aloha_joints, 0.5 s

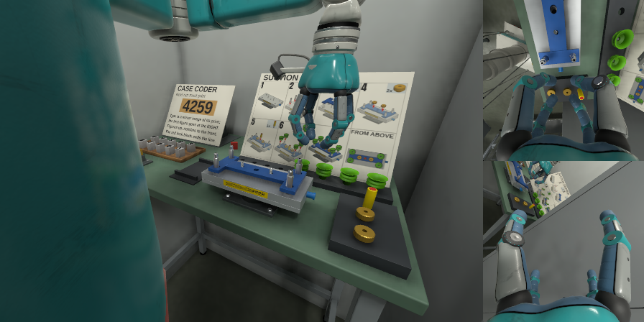R joints 19 36 20 121 101 -78 48, 420 -252 299, 39 90 -17, 91 -36 20, 126, tips 0 -73 123, 72 0 123, 0 72 123, -72 0 123. L joints 70 71 -61 117 -87 91 129, 402 287 157, -1 1 -100, 37 93 0, 32, tips 0 23 122, 23 0 122, 0 -22 122, -22 0 122. Torso joints 504. Base. Head 59 23. Camera 124 79 254, 47 79 -40, 86 -52 0
[1.213, 1.243, -1.072, 2.049, -1.522, 1.588, 2.254, 0.26, 0.000, 0.023, 0.122, 0.023, 0.000, 0.122, 0.000, -0.022, 0.122, -0.022, 0.000, 0.122, 0.325, 0.620, 0.350, 2.110, 1.764, -1.357, 0.839, 1.00, 0.000, -0.073, 0.123, 0.072, 0.000, 0.123, 0.000, 0.072, 0.123, -0.072, 0.000, 0.123, 0.504, 0.000, 0.000, 0.000, 1.029, 0.409]

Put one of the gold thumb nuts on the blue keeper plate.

[1.214, 0.916, -1.178, 1.801, -1.686, 1.539, 2.240, 0.31, 0.000, 0.026, 0.123, 0.026, 0.000, 0.123, 0.000, -0.026, 0.123, -0.026, 0.000, 0.123, 0.327, 0.622, 0.351, 2.110, 1.765, -1.357, 0.841, 1.00, 0.000, -0.073, 0.123, 0.072, 0.000, 0.123, 0.000, 0.072, 0.123, -0.072, 0.000, 0.123, 0.504, 0.000, 0.000, 0.000, 1.029, 0.409]
